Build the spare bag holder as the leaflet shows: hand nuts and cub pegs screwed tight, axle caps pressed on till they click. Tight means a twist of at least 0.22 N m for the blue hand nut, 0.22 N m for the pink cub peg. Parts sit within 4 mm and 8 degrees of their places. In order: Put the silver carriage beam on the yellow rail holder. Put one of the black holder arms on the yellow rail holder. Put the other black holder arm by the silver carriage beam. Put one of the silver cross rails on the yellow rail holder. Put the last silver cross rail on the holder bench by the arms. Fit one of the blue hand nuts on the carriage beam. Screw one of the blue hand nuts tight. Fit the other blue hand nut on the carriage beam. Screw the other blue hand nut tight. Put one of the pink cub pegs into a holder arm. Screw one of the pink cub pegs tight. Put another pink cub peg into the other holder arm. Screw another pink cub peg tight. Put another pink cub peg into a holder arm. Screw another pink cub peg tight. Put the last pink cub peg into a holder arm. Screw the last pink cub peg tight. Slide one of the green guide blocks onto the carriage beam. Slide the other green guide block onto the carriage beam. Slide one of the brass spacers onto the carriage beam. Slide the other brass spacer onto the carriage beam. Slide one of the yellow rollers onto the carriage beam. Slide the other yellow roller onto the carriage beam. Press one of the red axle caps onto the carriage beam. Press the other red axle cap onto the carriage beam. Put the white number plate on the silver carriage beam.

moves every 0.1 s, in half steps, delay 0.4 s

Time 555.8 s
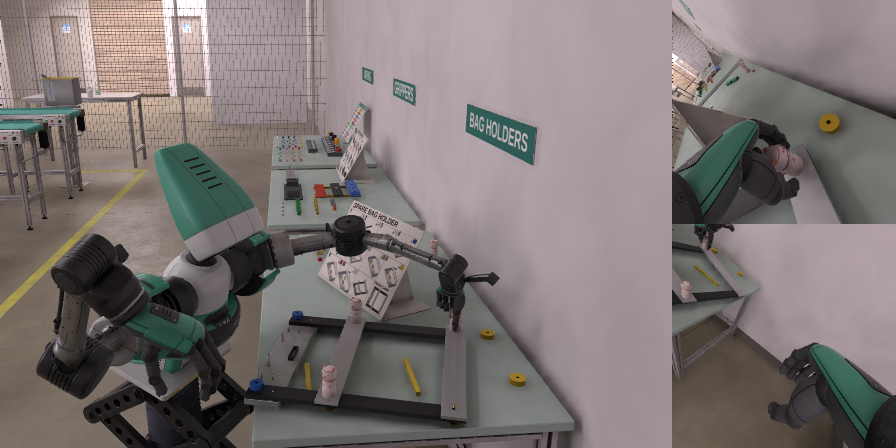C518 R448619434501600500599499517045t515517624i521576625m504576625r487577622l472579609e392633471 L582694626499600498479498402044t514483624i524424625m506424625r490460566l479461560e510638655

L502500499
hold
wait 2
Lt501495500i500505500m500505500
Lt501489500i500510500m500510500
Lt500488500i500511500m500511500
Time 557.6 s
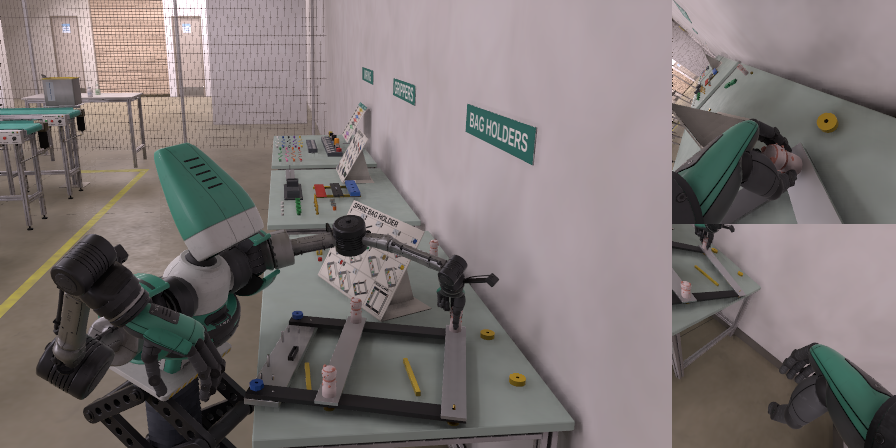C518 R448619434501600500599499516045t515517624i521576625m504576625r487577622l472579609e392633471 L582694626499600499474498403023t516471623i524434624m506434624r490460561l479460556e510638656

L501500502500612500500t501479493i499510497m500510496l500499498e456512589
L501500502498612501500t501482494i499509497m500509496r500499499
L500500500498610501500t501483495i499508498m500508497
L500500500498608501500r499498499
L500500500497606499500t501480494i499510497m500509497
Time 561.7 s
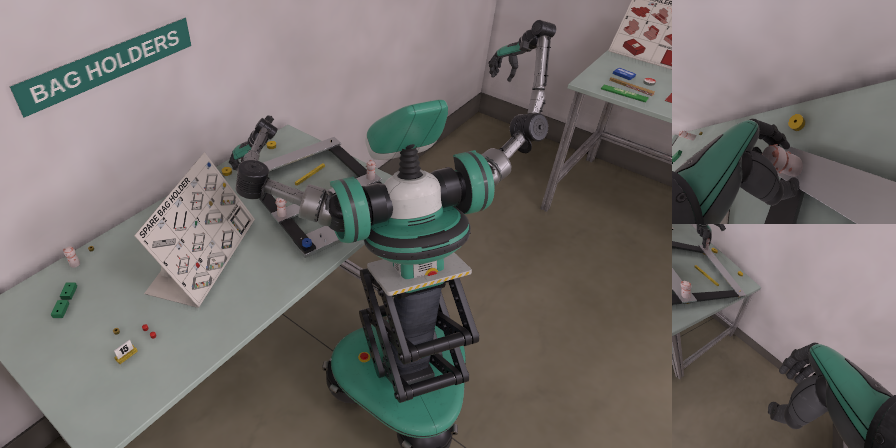C542 R645752727499600500420499560045t515517624i521576625m504576625r487577622l472579609e657765661 L413826690503600501600497491044t515483624i523424625m506424626r490459565l478461559e432769599

L503500499498482499500
hold
hold
hold
Lt500497500i500502500m500503499
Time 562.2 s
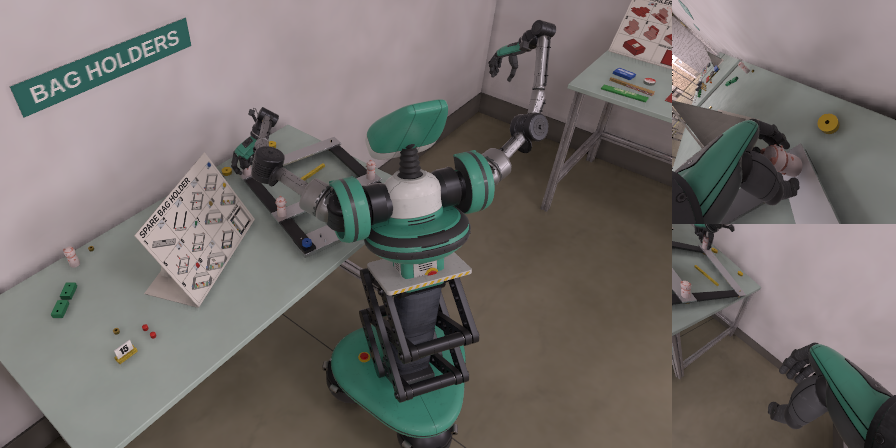C542 R645752727499600500420499560045t515517624i521576625m504576625r487577622l472579609e657765660 L413827691502600501584498554044t515483624i523424625m506424626r490459566l478461559e442770618

Lt500492500i500507500m500509499
Lt500489501i500511501m500512500
Lt500489500i500511500m500511500
Lt500489500i500512500m500510500
Lt501493498i500503499m500503498
L500500500t503477492i498509496m500509495r500500498l501499498
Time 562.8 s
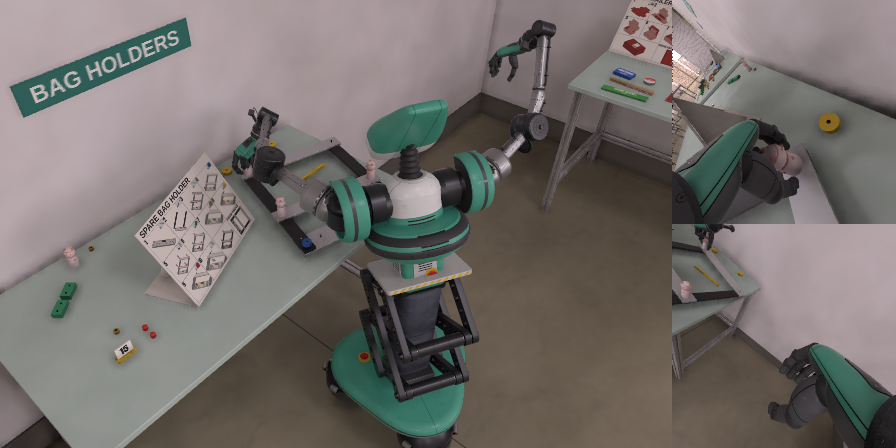C542 R645752727499600500420499560045t515517624i521576625m504576625r487577622l472579609e657765660 L413827690502600500584498555038t515480624i523426625m506427625r490459566l478461559e443771619

Lt505463483i497516493m499516491r500500497
L500498500500504500500t505462482i497518493m499518491l501500497
L498498499500522500500t505461482i497521493m499520491r500500497l501500498
L498498499500546500500m500520491r500500497l500500498e474486458
L498498499501578498500l500500498
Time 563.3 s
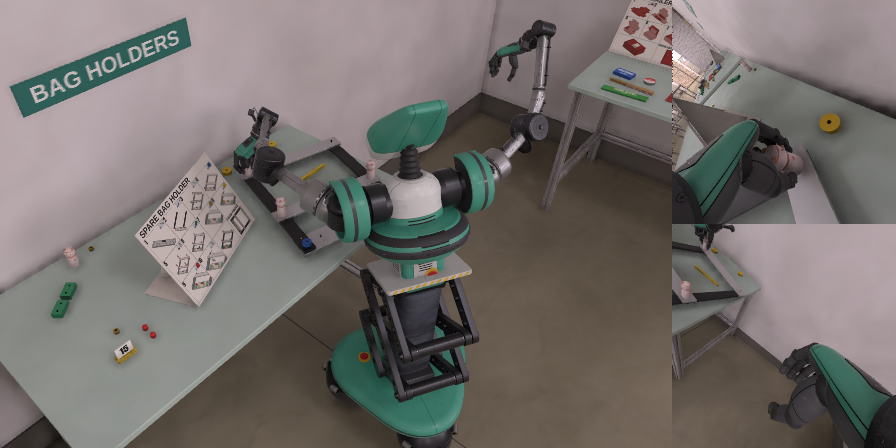C542 R645752727499600500420499560045t515517624i521576625m504576625r487577622l472579609e657765660 L413827690502600500584498555024t515473625i524434626m506434625r490459565l479461559e443771619

L498500499501602498500r500500497l500500498
L498500499501616498500e452502393
L500500500503618499500r500499497l500499498
L499500502501618498500
L499500502501618498500
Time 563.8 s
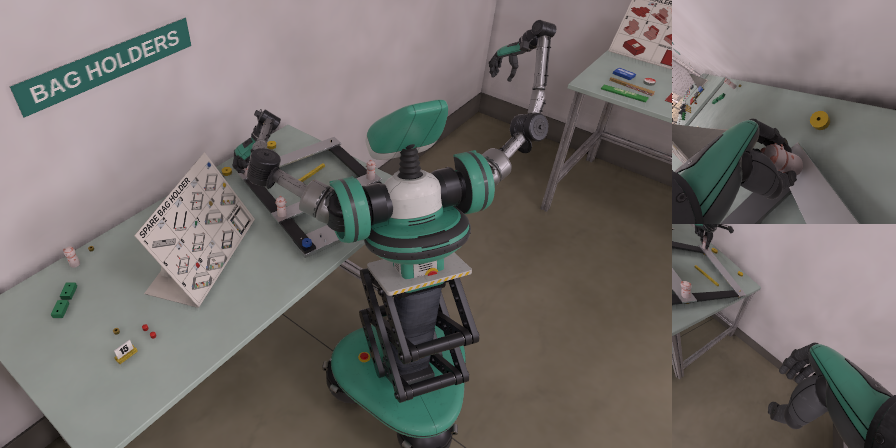C542 R645752727499600500420499560045t515517624i521576625m504576625r487577622l472579609e657765661 L413827690502600499598498518022t515472624i523434625m505435625r490459560l479460555e435769606

L502500501503612499500r500499499l500499498e486518436
L502500501503604499500
L502498501500596500500
L502498501500590500500t503461482r499499499
L504498501501582498500
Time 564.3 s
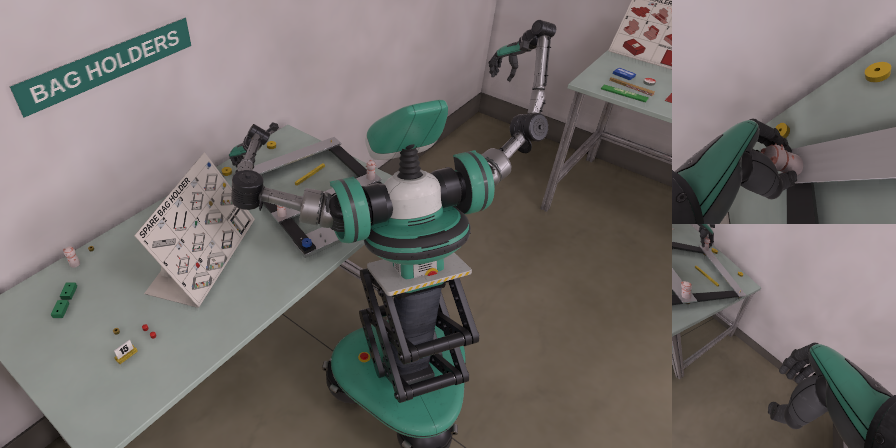C542 R645752727499600500420499560045t515517624i521576625m504576625r487577622l472579609e657765661 L413826690502600499573498432022t515472624i523434625m505436625r490459557l478460552e429772587

L504498501501574498500t499461482m501517492
L506498500500562500500
L507498498500552500500
L507498498498544499500t494461482i499522492
L509498499498536499500
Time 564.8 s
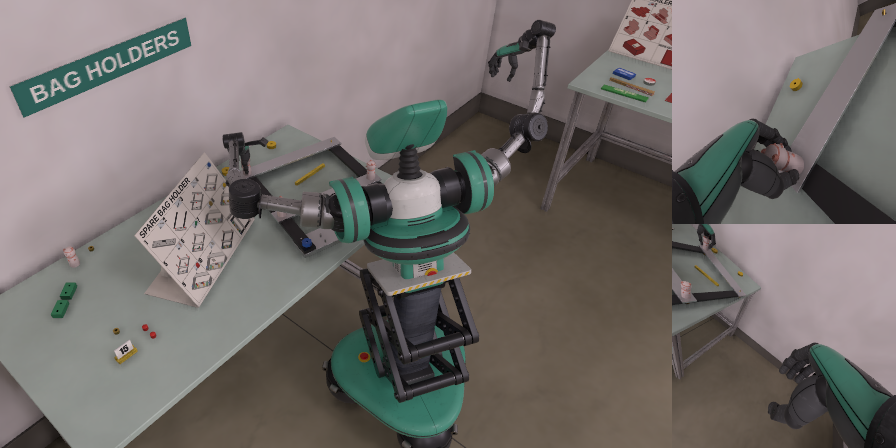C542 R645752727499600500420499560045t515517624i521576625m504576625r487577622l472579609e657765661 L412826691501600500500500400022t519472624i522433626m504437625r490457556l478459551e428776584

L509498497498528499500t491462482m500515493
L509498497498520499500e504496520
L508498496496514499500t489462482e505494516
hold
hold
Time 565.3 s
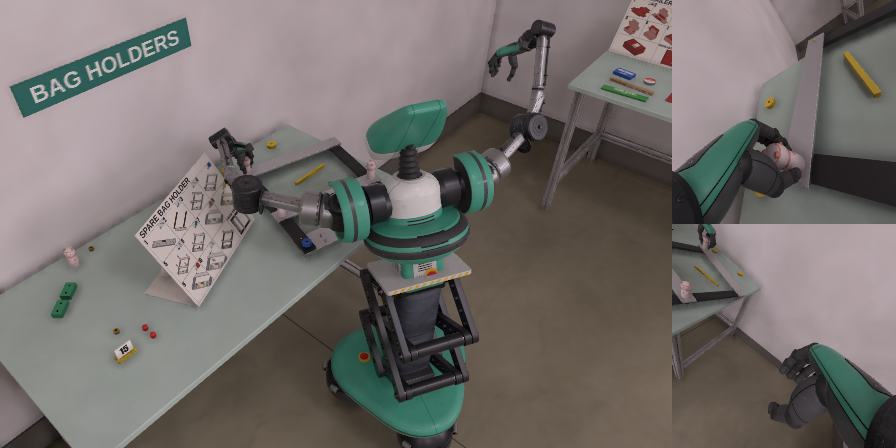C542 R645752727499600500420499560045t515517624i521576625m504576625r487577622l472579609e657765661 L412825691501600501459502409021t523472624i524433626m505438625r489457556l478459551e429778591

Lt488462481
Lt489463483i497520493
Lt495482494i499510497m501507497
Lt501500500i500499500m500500501
Lt500501500m500499500
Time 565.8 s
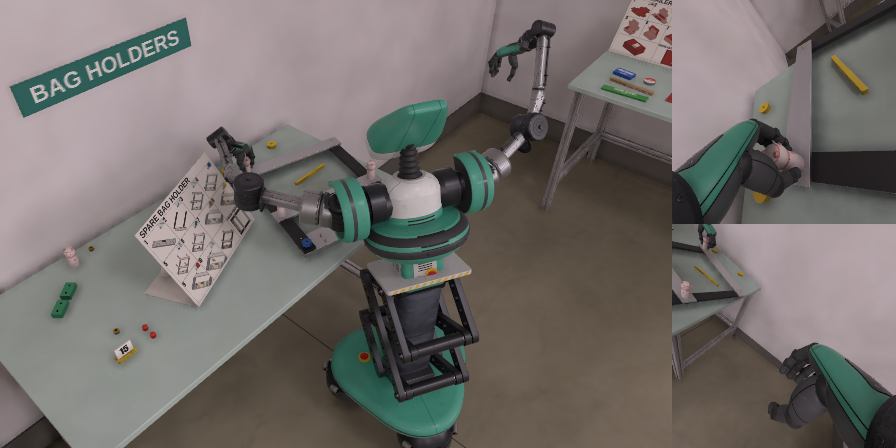C542 R645752727499600500420499560045t515517624i521576625m504576625r487577622l472579609e657765660 L412825691501600501452502412020t523471624i524434626m504438624r489457556l478459551e430777594

L505500497498502499500t499501500i500498500m500498500
Lt499501500i500498500m500498500
Lt500502500i500496500m500497500
Lt497508500i500492500m501490500r500501502l500501501
Lt495509500m501486500r500502506l501502505
Lt494506500i499496500m502491500r500501504l501501504
Lm502497500r500501503l500500504
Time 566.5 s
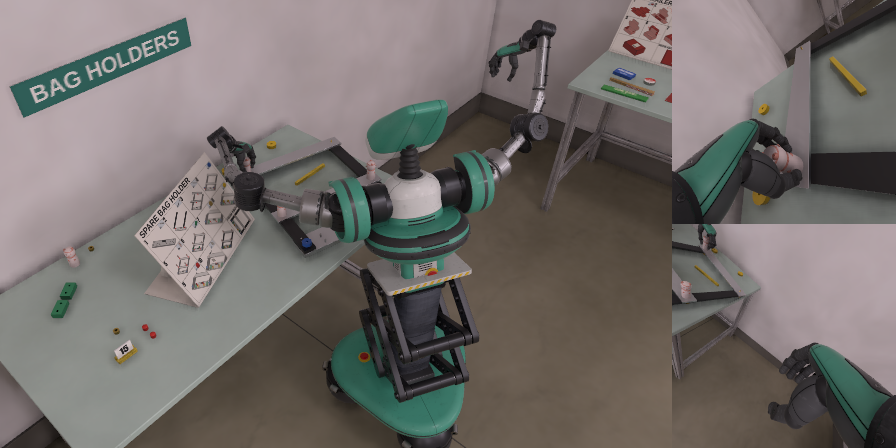C542 R645752727499600500420499560045t515517624i521576625m504576625r487577622l472579609e657765660 L413825691502600501451502413027t523475625i524431626m503435625r489457556l478459551e430777594

Lt497500500r500500502l500500504
Ll501501504
L500498500500498500500r500500502
L497498501500496500500r500500502
L497498501500494500500r500500502l500500501
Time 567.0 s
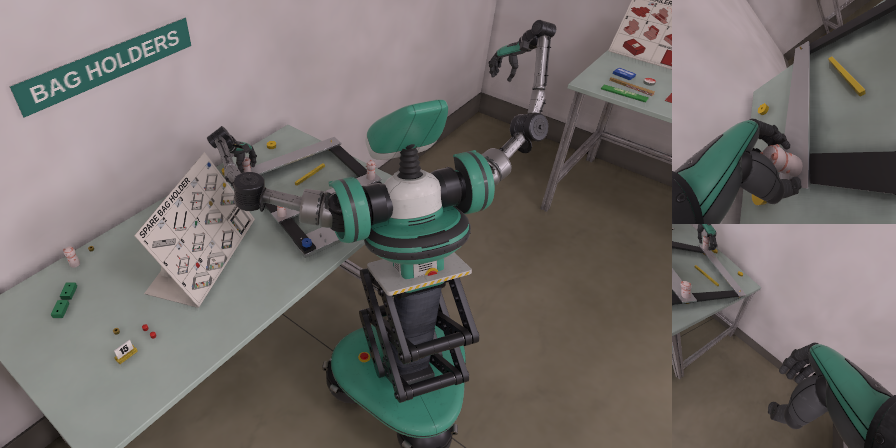C542 R645752727499600500420499560045t515517624i521576625m504576625r487577622l472579609e657765660 L413826691502600501451501413045t517483625i524424626m506423625r490459561l478460556e430777594

Lr500500502
L500500500500486500500
L498500499500464500500
L499500497500438500500
L499498497500420500500
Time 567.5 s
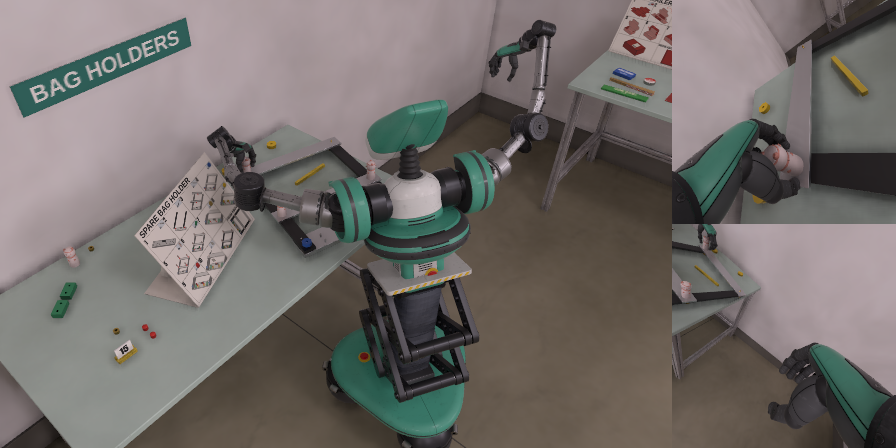C542 R645752727499600500420499560045t515517624i521576625m504576625r487577622l472579609e657765660 L413825691502600501453501412044t515483625i523424626m506423625r490459564l479461559e430777594

L501498498502424501500e495484458
L502496501502448501500
L502498501500472500500
hold
hold
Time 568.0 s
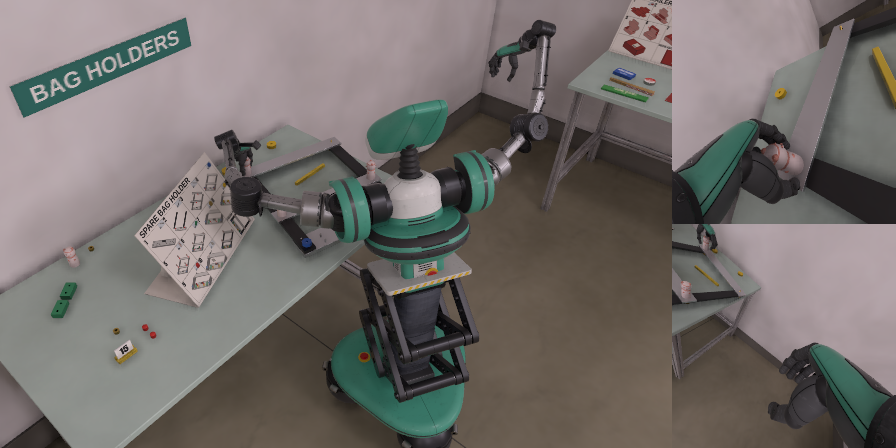C542 R645752727499600500420499560045t515517624i521576625m504576625r487577622l472579609e657765661 L412826691502600500490500401044t515483625i523424626m506423625r490459565l478461560e428776586

hold
hold
Lt500494500i500506500m500505500
Lt500488500i500512500m500511500
Lt500488500i500513500m500512500
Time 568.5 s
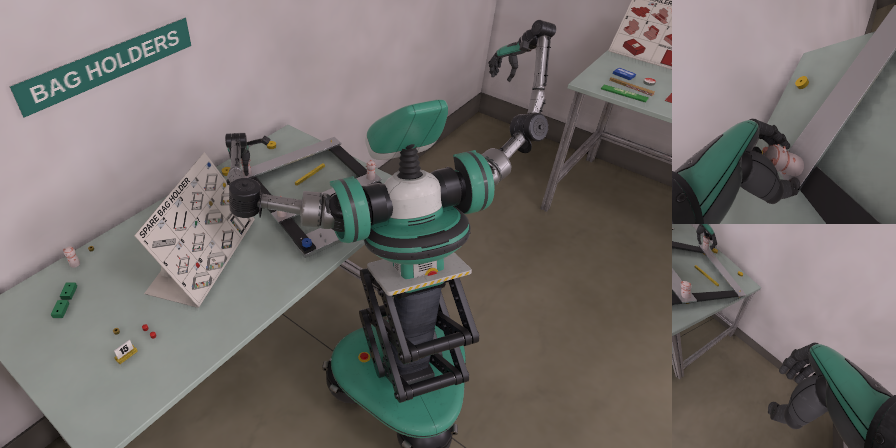C542 R645752727499600500420499560045t515517624i521576625m504576625r487577622l472579609e657765661 L412826691502600500515500401044t515483625i523424626m506423625r490459565l478461560e428774583

Lt500488500i500513500m500512500
Lt500493498i500505499m500502499
Lt502477492i498511495m500506496r500500498l501500498
Lt504463484i497518492m499513493r500500497
Lt504460482i497521492m499515493l501500497
L500498500500512500500t505460482i497523492m500517493r500500497
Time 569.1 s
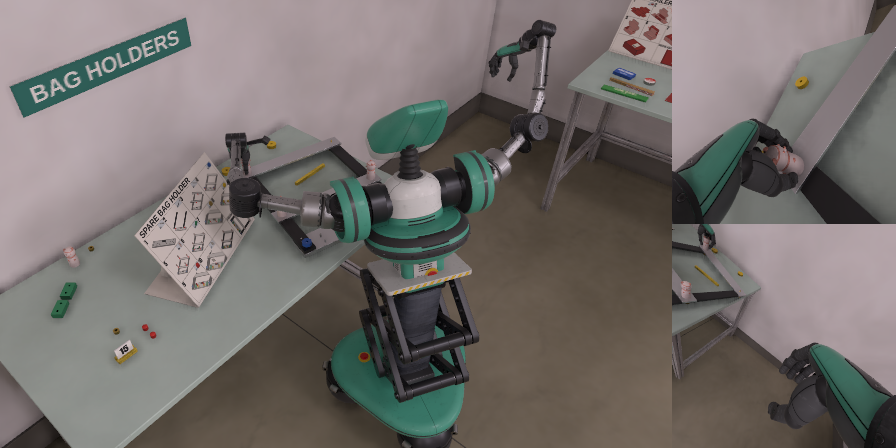C542 R645752727499600501420499560045t515517624i521576625m504576625r487577622l472579609e657765661 L412825691501600500515500401025t515475626i524434627m506436626r490459565l478461560e428774583

L499498502500534500500r500500497l501499497
L501498503500548500500m500517492
L504498501500548500500t500461481i495524491r500499497l500500498
L506498500500542500500l500500498
L506498500500536500500m500514493r500499497l500500498
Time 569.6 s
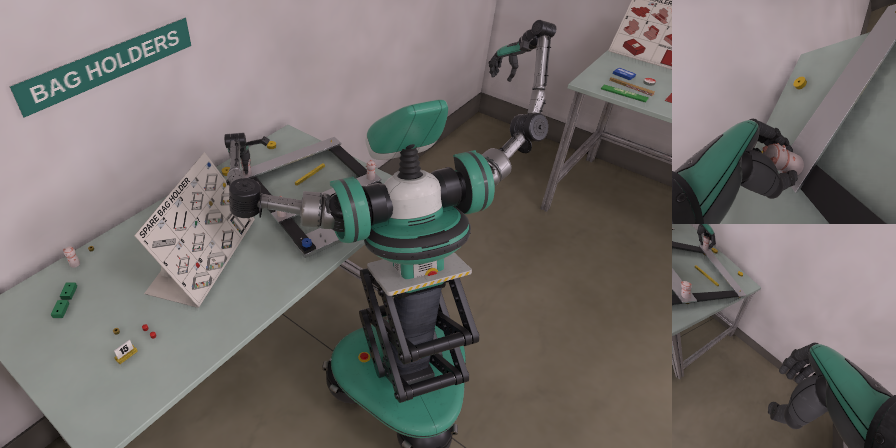C542 R645752727499600500420499560045t515517624i521576625m504576625r487577622l472579609e657765661 L412826691501600500506500400022t519472625i526434626m506436625r490459561l479461556e428775584

L508498501501528498500t495461481m500513493l500499498
L509498499499520497500
L509498499498514499500t491461482i496526490m500512494r500499499l500499499
hold
Lt489462482r500499499l500499499
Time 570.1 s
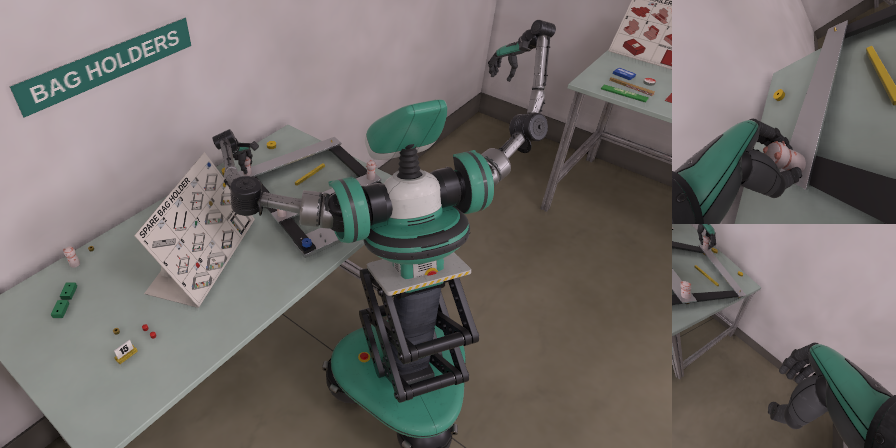C542 R644752727499600500420499560045t515517624i521576625m504576625r487577622l472579609e657765661 L411826691501600501475501403021t525471624i525433626m506439624r490458558l479460553e429776587

hold
Lt488461482m500511494
Lt496480494i497513496m500506497
Lt501500500i499500500m500501500
Lt501501500i500499500m500499500
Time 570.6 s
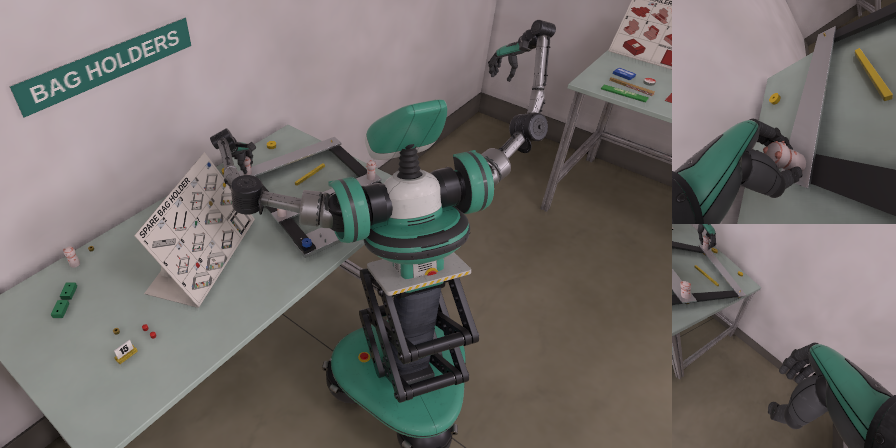C542 R645752727499600500420499560045t515517624i521576625m504576625r487577622l472579609e657765661 L411826691501600501469501405020t525471624i525433626m506439624r490457556l478459551e429777589

Lt500501500i501499500m500498500
Lt500501500i501498500m500497500
Lt500502500i501498500m501497500
Lt496507499i500493499m501490500r500501504l500500502
Lt493510499i499492499m502483500l501502505
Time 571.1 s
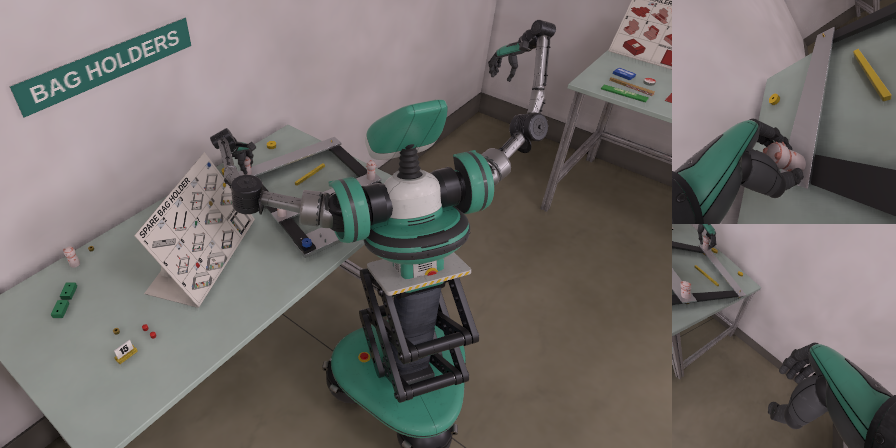C542 R645752727499600500420499560045t515517624i521576625m504576625r487577622l472579609e657765661 L412825691501600501468501405025t525474625i525431626m505438624r490457556l478458551e429777590

Lt493507500i498495499m501487500r500503504l500501503
Lt495503501m500495501r500501505l501502504
Lt497500500r500501505
Ll501501503
L500498500t499500500m500501500r500500502
Lt499500500r500500502l500500502
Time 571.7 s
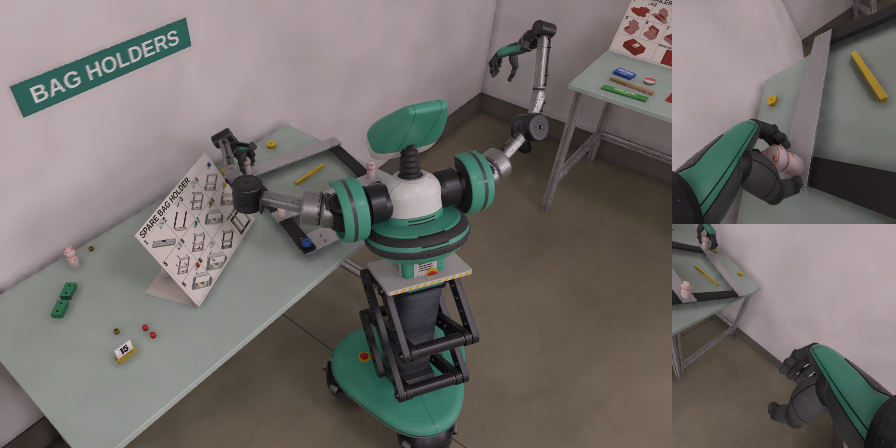C542 R645752727499600500420499560045t515517624i521576625m504576625r487577622l472579609e657765660 L413825691501600500468501405046t519483624i525423625m507422625r490459560l478460555e429777590

L498492499r500500501
L496480501500498500500
L495460503500496500500
L497436501
L501416498500500500500e504470506
L504406493500504500500e506466502
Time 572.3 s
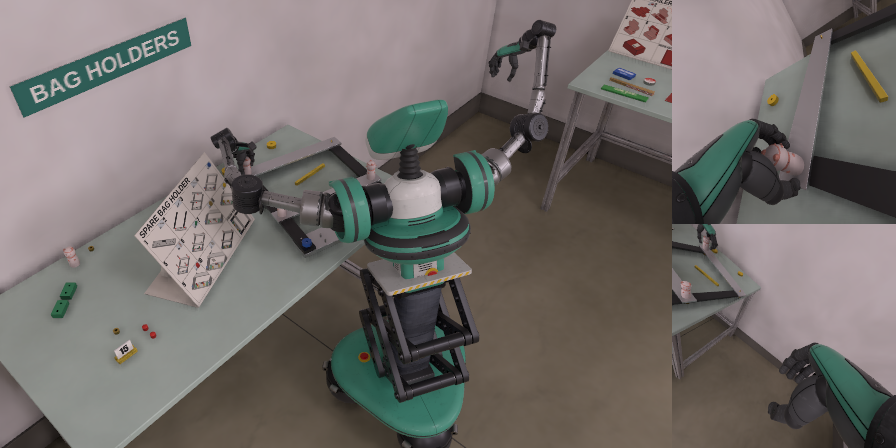C542 R645752727499600500420499560045t515517624i521576625m504576625r487577622l472579609e657765661 L412825691501600500468501405045t516483624i524423625m506423625r490460566l479461559e429777590

L511406479500510500500e504470493
L522414461500518500500
L531418447500524500500
L536426438500528500500
L537430434498532499500
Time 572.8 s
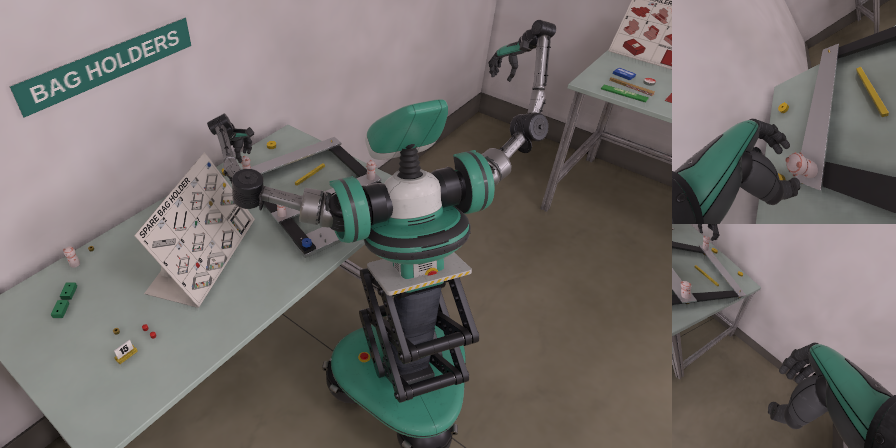C542 R645752727499600501420499560045t515517624i521576625m504576625r487577622l472579609e657765661 L412806690501600500467501405045t515483624i524423625m506423625r490460566l479461559e430770590

L537432434498532499500
L539432433495532503500
L541434434489534507500e504480487
L541438436484532511500e506470500
L539442441481530513500
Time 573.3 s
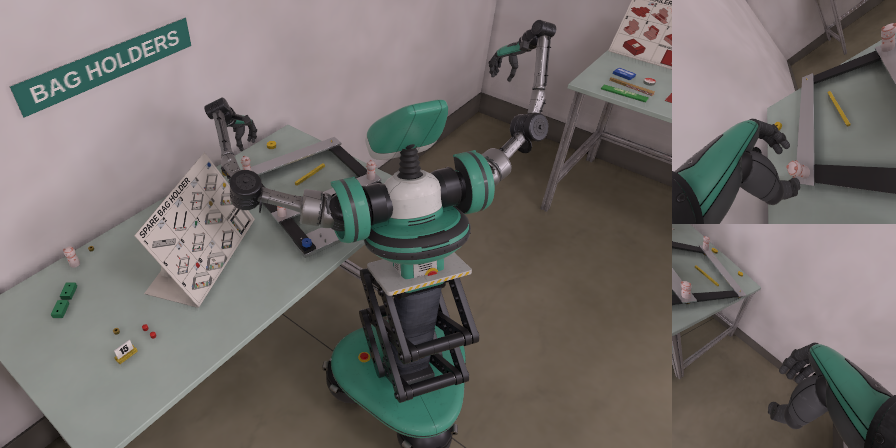C542 R645752727499600500420499560045t515517624i521576625m504576625r487577622l472579609e657765660 L419788678500600501449501414045t515483624i524423625m506423625r490460566l479461559e429768584

L534452450483526513500
L525462464488520511500
L517476474491512508500
L510486484494508504500
L507492492
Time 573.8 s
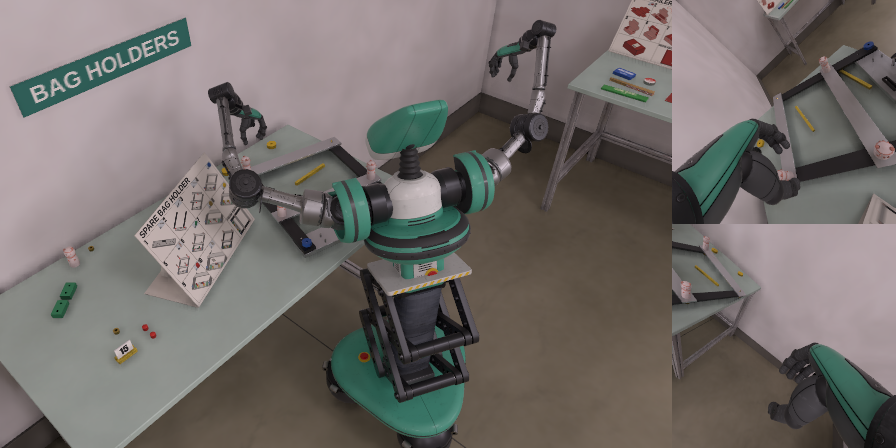C542 R645752727499600500420499560045t515517624i521576625m504576625r487577622l472579609e657765661 L428772661492599493428489431045t515483624i524423625m506423625r490460566l479461559e430763580

L503494497497502501500
hold
hold
hold
L479500506504488495500t500505500i500496500m500496500
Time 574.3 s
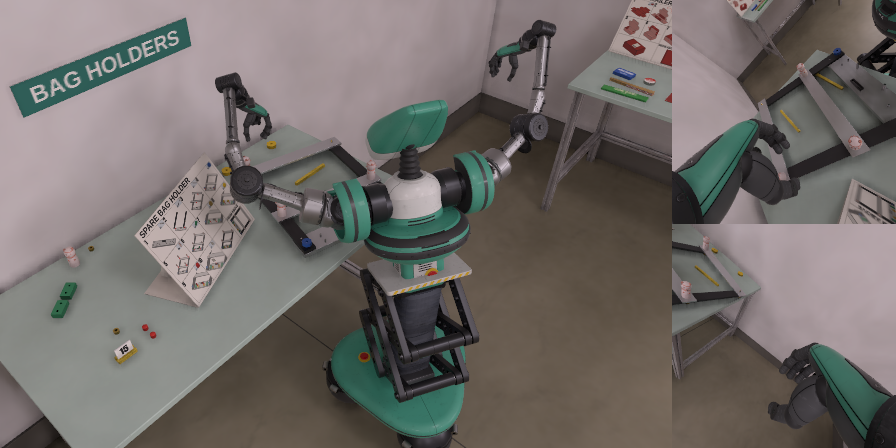C542 R645752727499600500420499560045t515517624i521576625m504576625r487577622l472579609e657765661 L432766654484598488422480441045t515483624i524423625m506423625r490460566l479461559e431761581

L456498512510476491500
L430498521515462486500
L416496524518454485500
L409498526519450487500
L408496528515450492500e503494505
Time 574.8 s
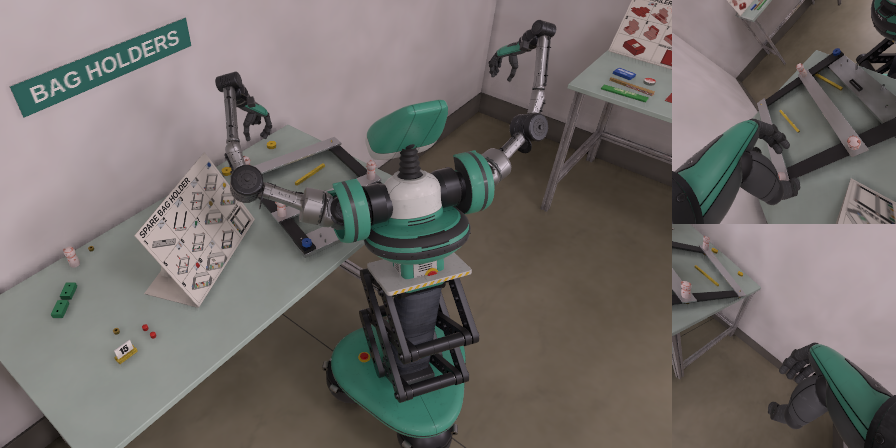C542 R645752727499600500420499560045t515517624i521576625m504576625r487577622l472579609e657765661 L431766655485598487423480439047t515484624i524422625m506422625r490460566l479461559e431760581

L410496529509450497500e508486513
L415496528504450501500
L430500525501458503500
L449496519501470503500
L472498507501484503500
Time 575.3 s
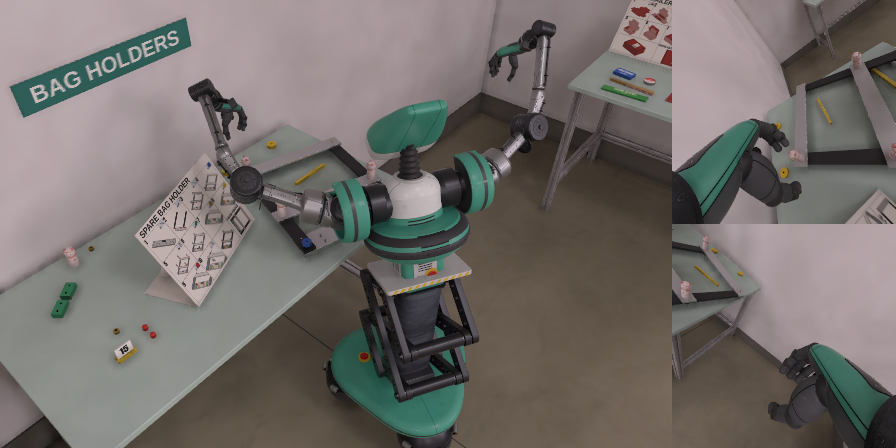C542 R645752727499600500420499560045t515517624i521576625m504576625r487577622l472579609e657765661 L411765662500600498451498413054t515488624i524419625m506419625r490460566l479461559e431761582

hold
hold
hold
hold
L500498500 B499502500
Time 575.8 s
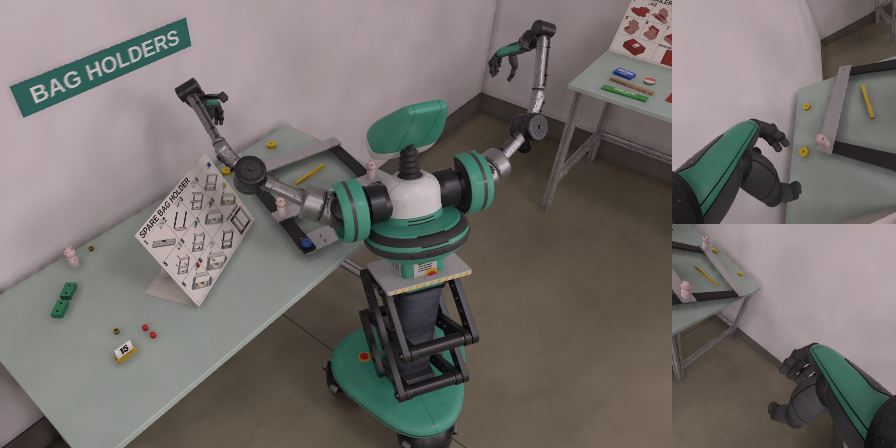C542 R645752727499600500420499560045t515517624i521576625m504576625r487577622l472579609e657765661 L395765668500600500480500402054t515488624i524419625m506419625r490460566l479461559e433758588

L500498500 B497506500
B494512500
B491518500
B488523500
B486527500
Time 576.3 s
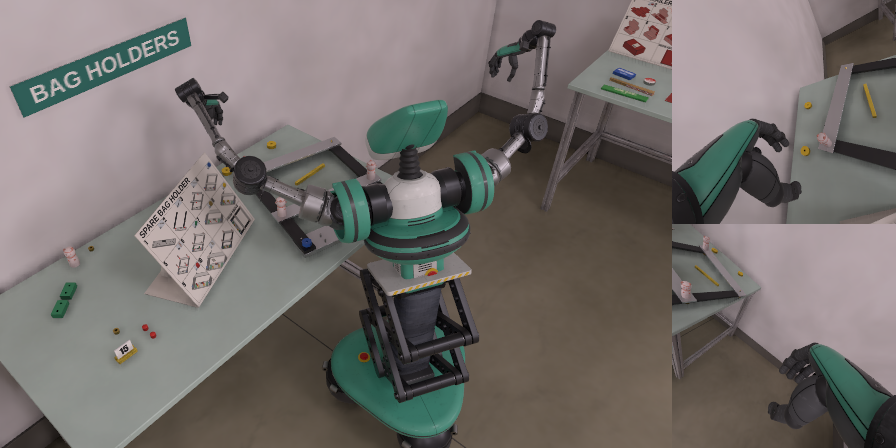C542 R645752727499600500420499560045t515517624i521576625m504576625r487577622l472579609e656765661 L395764668499600500481500402054t515488624i524419625m506419625r490460566l479461559e433758588

B484531500
B482536499
B480540499
B478544500
B477547500
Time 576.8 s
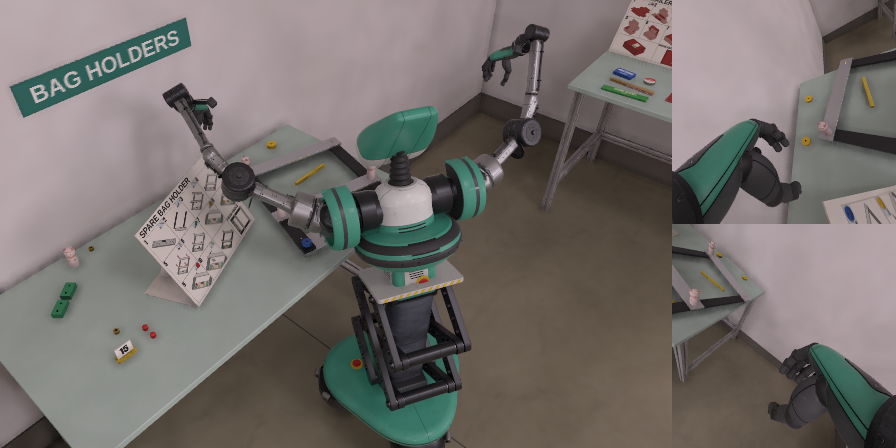C542 R636752718499600500420499560045t515517624i521576625m504576625r487577622l472579609e649765653 L386764659499600500481500402054t515488624i524419625m506419625r490460566l479461559e425758580

B475550500
B474552500
B472554500
B472555499
B471556500
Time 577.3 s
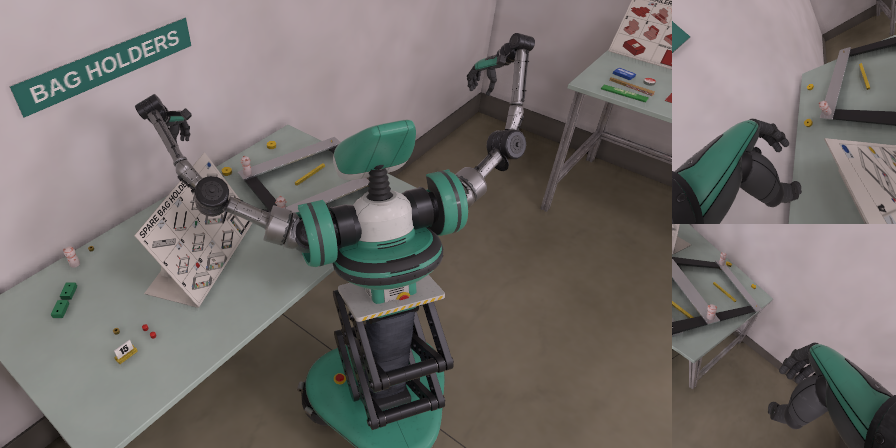C542 R619752700499600500420499560045t515517624i521576625m504576625r487577622l472579609e633765636 L370764642499600500480500402054t515488624i524419625m506419625r490460566l479461559e409758564

B472557500
B471557500
B472557500
B472556500
B473554499
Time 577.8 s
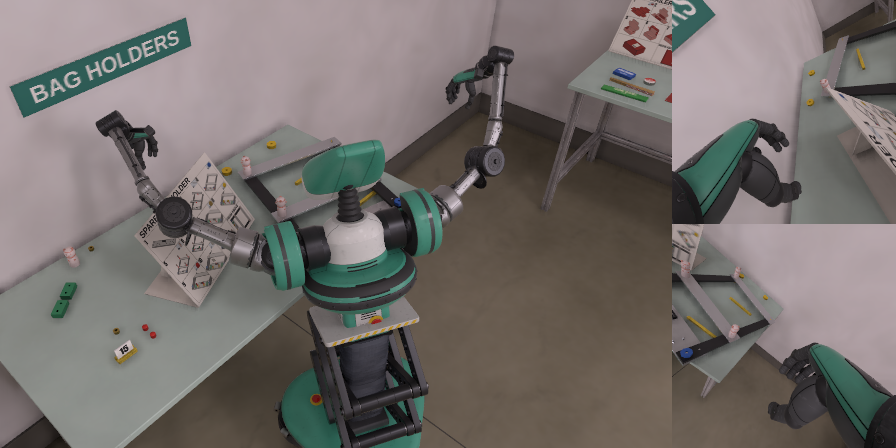C542 R597752678499600500420499560045t515517624i521576625m504576625r487577622l472579609e611765614 L348764619499600500480500402054t515488624i524419625m506419625r490460566l479461559e387758542

B474551499
B475549500
B476547500
B478544500
B480540500
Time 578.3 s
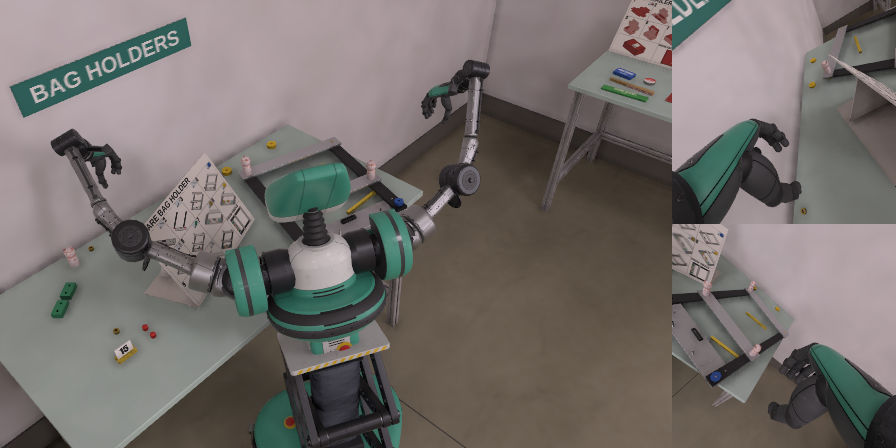C542 R575752655499600501420499560045t515517624i521576625m504576625r487577622l472579609e589765591 L325765597500600500480500402054t515488624i524419625m506419625r490460566l479461559e365758520

B482535500
B484531500
B487527500
B489522500
B492517500
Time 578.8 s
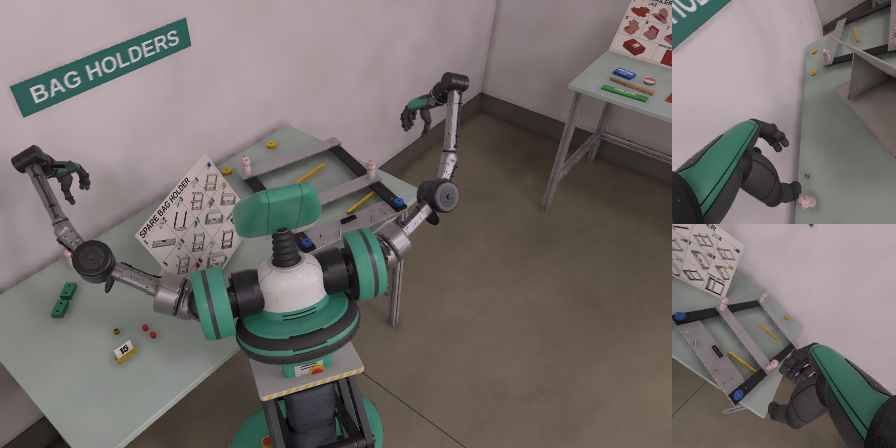C542 R557751637499600501420499560045t515517624i521576625m504576625r487577622l472579609e571765573 L307765579500600500480500402054t515488624i524419625m506419625r490460566l479461559e347758501

B494511500
B497506500
hold
hold
hold
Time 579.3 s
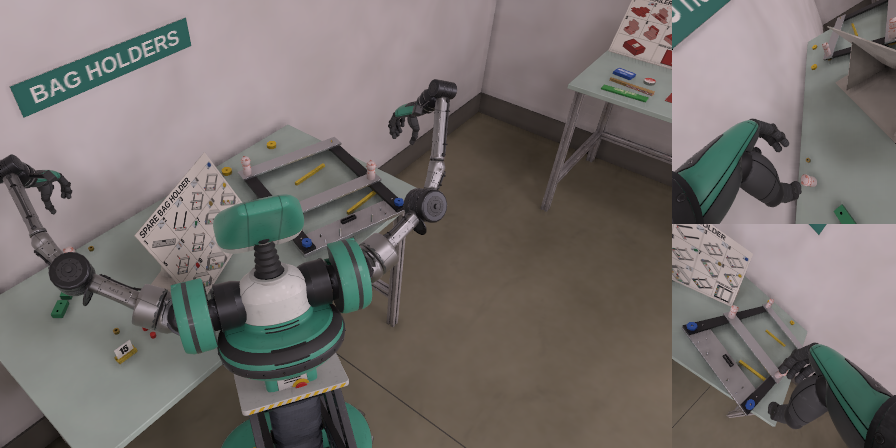C542 R548751627499600501420499560045t515517624i521576625m504576625r487577622l472579609e560765562 L298765569500600500480500402054t515488624i524419625m506419625r490460566l479461559e336758490

hold
hold
L492518504500490500500
L485540512500480500500
L475564519500468500500
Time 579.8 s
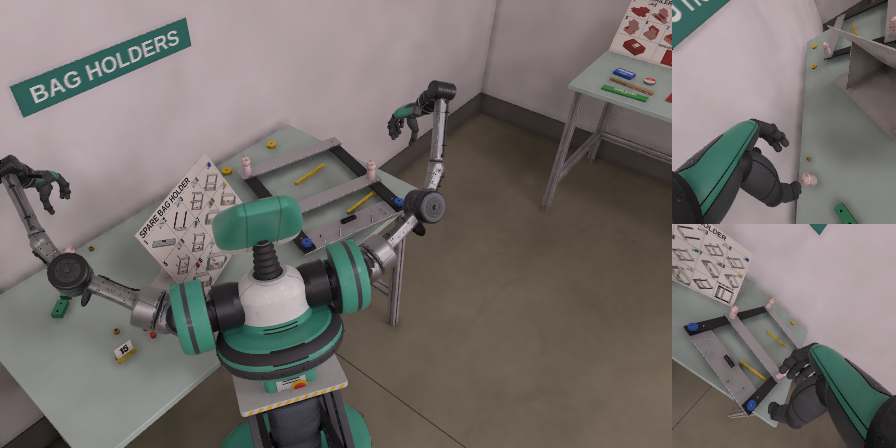C542 R548752627499600500420499560045t515517624i521576625m504576625r487577622l472579609e559765561 L298765569500600500480500402054t515488624i524419625m506419625r490460566l479461559e335758490

L470576521502460501500
L467584523502456501500
L469584523500456500500
L469584523500458500500
L469586523502458501500e494520494
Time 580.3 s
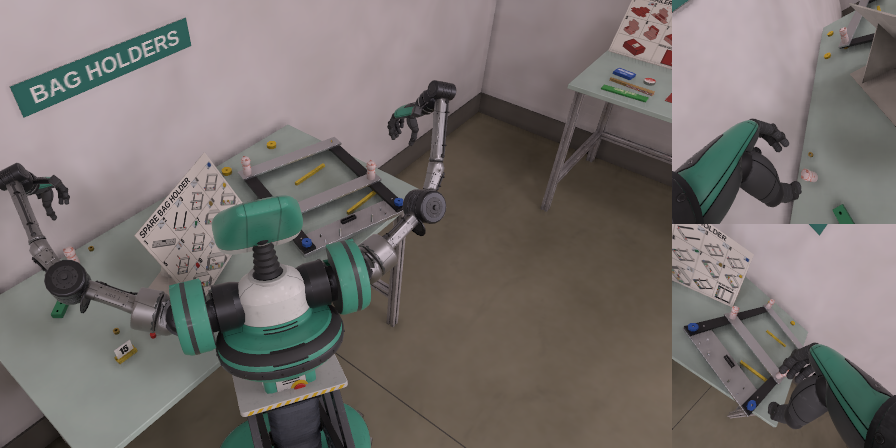C542 R548752627499600500420499560045t515517624i521576625m504576625r487577622l472579609e559765561 L294774572500600500497500400054t515488624i524419625m506419625r490460566l479461559e334761487

L470588521502460501500e497516495
L472586520502462501500e497514501
L478584516499468502500e498516506
L483578513499476502500
L491562508502486501500
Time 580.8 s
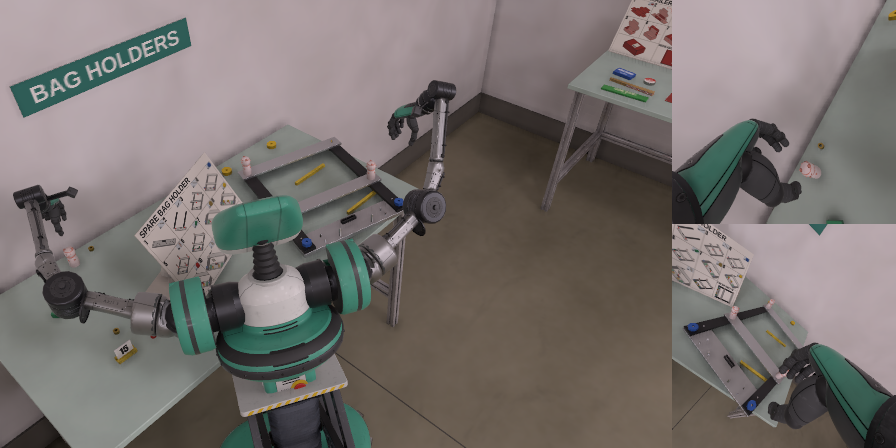C542 R548752627499600500420499560045t515517624i521576625m504576625r487577622l472579609e559765561 L286796578501600500534500406054t515488624i524419625m506419625r490460566l479461559e331769483

L497546503
L499528497
L501516498
L500508500
hold
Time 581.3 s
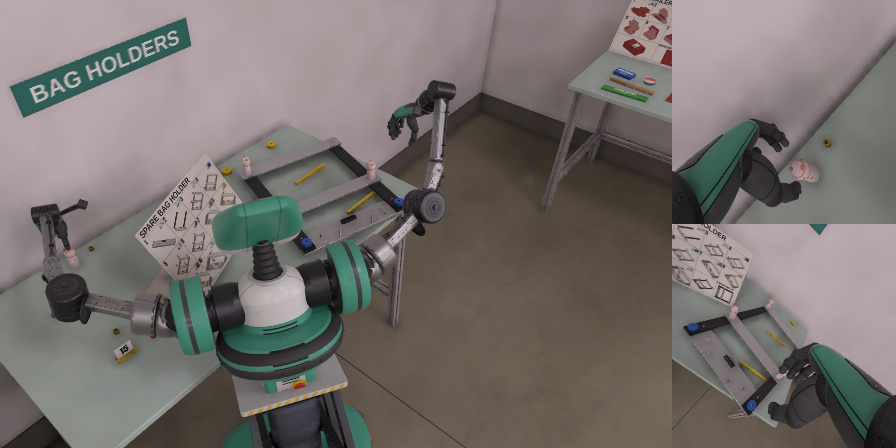C542 R548752627499600500420499560045t515517624i521576625m504576625r487577622l472579609e559765561 L282815582501600500554500416054t515488624i524419625m506419625r490460566l479461559e331773484

L500500500
hold
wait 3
L499498497
hold
hold
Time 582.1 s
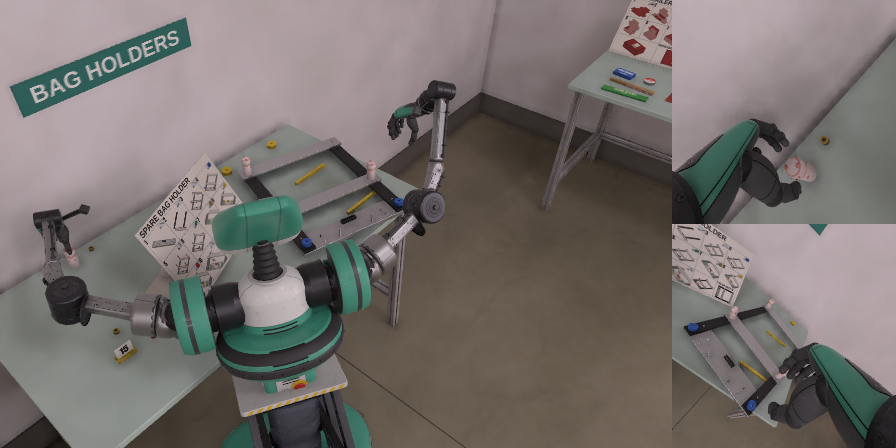C542 R548752627499600500420499560045t515517624i521576625m504576625r487577622l472579609e559765561 L282819582501600501554500416054t515488624i524419625m506419625r490460566l479461559e330774484

hold
L500514500
L498532499497500501500
L499548497
L501554498
L501550498
L500540500
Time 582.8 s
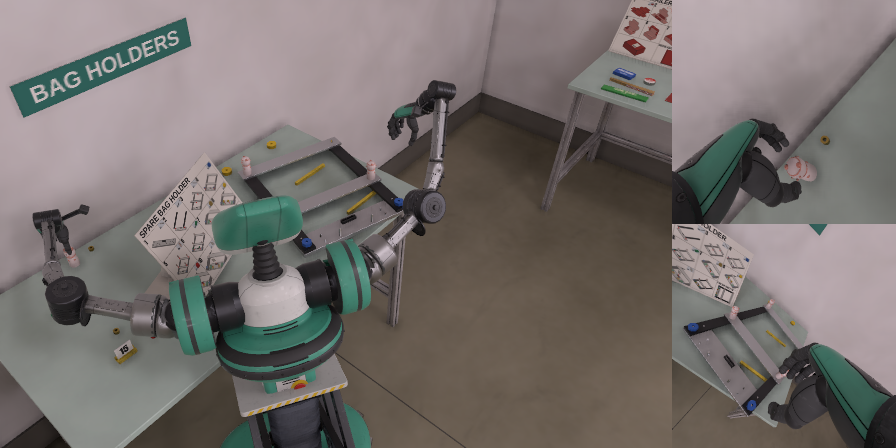C542 R548752627499600500420499560045t515517624i521576625m504576625r487577622l472579609e559765561 L282819582501600501554500416054t515488624i524419625m506419625r490460566l479461559e330774483

L500528500
L500518500
L501510498
L501504498
hold
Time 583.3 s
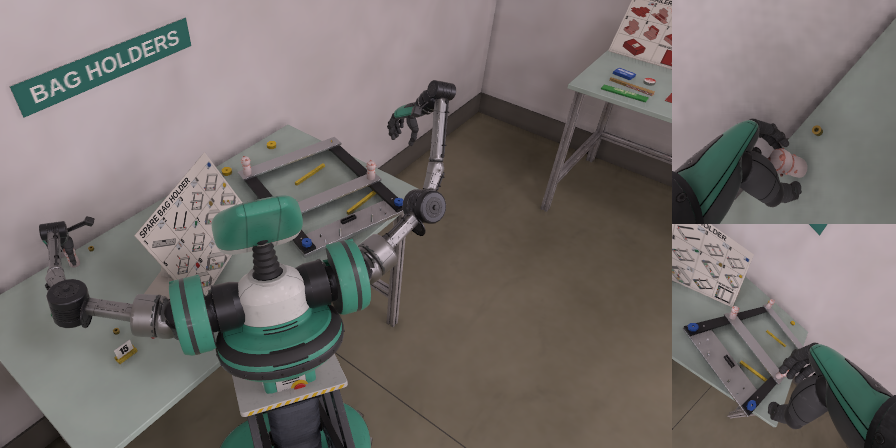C542 R548752627499600500420499560045t515517624i521576625m504576625r487577622l472579609e559765561 L282832581501600499554499416054t515488624i524419625m506419625r490460566l479461559e330777484

L500500500
hold
hold
Lt500496500i500503500m500503500
Lt500490500i500508500m500509500
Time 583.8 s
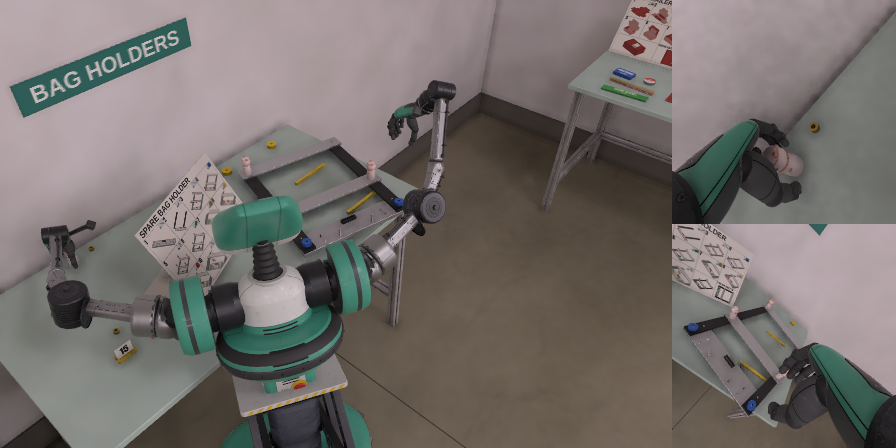C542 R548752627499600500420499560045t515517624i521576625m504576625r487577622l472579609e559765561 L282835581501600500554499416054t515488624i524419625m506419625r490460566l479461559e330778484

Lt500487500i500512500m500512500
Lt500489500i500511500m500512500
Lt500491500i500510500m500505500
Lt500497500i500504500m500505500
Lt500496499m500503499
Lt502481494i498509497m500510496r500499498l500499498
Lt503469488i498515495m499514493r500500497l501500497
